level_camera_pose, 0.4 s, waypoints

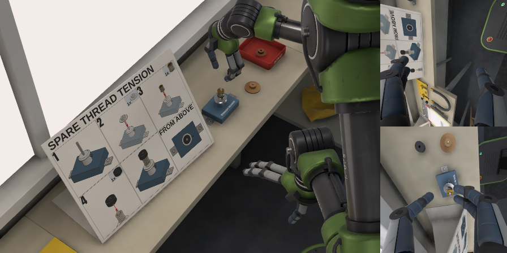R 63 1215 1230, 0 100 0, 69 0 -73, 38, tips 0 -28 145, 12 27 146, -12 27 147. L 156 1162 782, -43 82 38, 62 57 -54, 126, tips 0 75 145, 12 -74 147, -12 -74 147. Base. Camera 1349, -2 76 65, 100 2 0
R516804558500600500569500427038t500500500i500500500m500500500 L539790446457582538562557446126t500500500i500500500m500500500 B500500500

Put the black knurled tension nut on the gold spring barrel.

R523812584500600500569500428038
